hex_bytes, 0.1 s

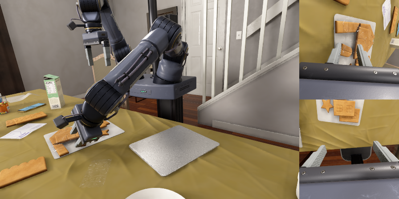R -216 51 751, 0 100 0, -77 0 64, 110. L -261 269 517, -61 68 41, -41 -71 57, 36. Camera 312, -2 29 96, 100 7 0

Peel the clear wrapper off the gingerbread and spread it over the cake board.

800800800800800800000800800800800800800FFF
